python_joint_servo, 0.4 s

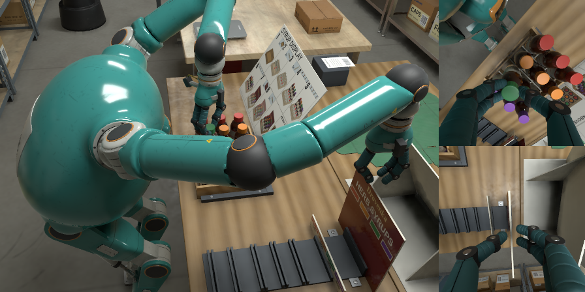R joints 138 75 -91 63 106 -101 17, 606 -375 258, 9 1 -100, 100 1 9, 14, tips 0 -16 146, 12 15 147, -12 14 147. L joints 151 35 -81 113 -57 79 149, 289 -71 188, 0 0 -100, 75 66 0, 17, tips 0 17 144, 12 -16 145, -12 -19 146. Torso joints 365. Base. Camera 171 -882 856, 13 73 -67, 99 -16 1
right.servo_j([2.411, 1.313, -1.589, 1.094, 1.859, -1.765, 0.297])
right.gripper.move(0.014)
right.move_thumb(0.000, -0.016, 0.146)
right.move_index(0.012, 0.015, 0.147)
right.move_middle(-0.012, 0.014, 0.147)
left.servo_j([2.642, 0.613, -1.416, 1.973, -0.987, 1.385, 2.593])
left.gripper.move(0.017)
left.move_thumb(0.000, 0.017, 0.144)
left.move_index(0.012, -0.016, 0.145)
left.move_middle(-0.012, -0.019, 0.146)
torso.move(0.365)
base.move(0.000, 0.000, 0.000)

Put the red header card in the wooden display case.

right.servo_j([2.351, 1.361, -1.586, 1.100, 1.842, -1.721, 0.248])
right.gripper.move(0.007)
right.move_thumb(0.000, -0.011, 0.146)
right.move_index(0.012, 0.010, 0.147)
right.move_middle(-0.012, 0.010, 0.147)
left.servo_j([2.619, 0.626, -1.414, 2.007, -1.002, 1.341, 2.608])
left.gripper.move(0.004)
left.move_thumb(0.000, 0.004, 0.139)
left.move_index(0.012, -0.006, 0.143)
left.move_middle(-0.012, -0.004, 0.141)
